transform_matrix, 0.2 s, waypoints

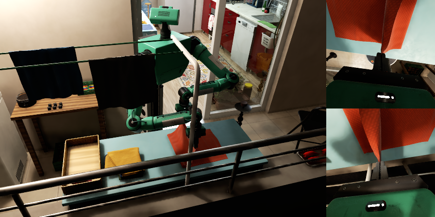R 595 -207 951, 20 -11 -97, 44 90 -1, 2. L 346 -74 949, 0 0 -100, -44 -90 0, 2. Base. Camera 1307 -1079 2013, -62 53 -58, 65 76 1
right matrix: -0.878 0.436 0.199 0.595 0.423 0.900 -0.106 -0.207 -0.225 -0.009 -0.974 0.951; gripper: 0.002
left matrix: 0.896 -0.444 0.001 0.346 -0.444 -0.896 0.002 -0.074 0.000 -0.002 -1.000 0.949; gripper: 0.002
base: 0.000 0.000 0.000

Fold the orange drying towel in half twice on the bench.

right matrix: -0.877 0.436 0.201 0.594 0.424 0.900 -0.103 -0.208 -0.226 -0.005 -0.974 0.951
left matrix: 0.896 -0.445 0.003 0.345 -0.445 -0.896 0.005 -0.075 0.001 -0.006 -1.000 0.950; gripper: 0.001
base: 0.017 0.037 -0.002
